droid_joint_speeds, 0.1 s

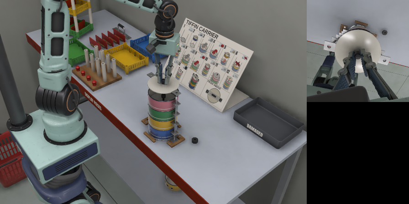R joints -32 7 -46 113 6 62 -47, 415 -68 272, 0 1 -100, 51 -86 -1, 15. Torso joints 405. Base. Camera -271 -872 1011, 48 61 -63, 78 -62 0

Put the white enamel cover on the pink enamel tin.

[0.03, 0.06, 0.01, 0.02, 0.05, -0.06, -0.04, 1.00, 0.000, 0.000, 0.000, 0.00]
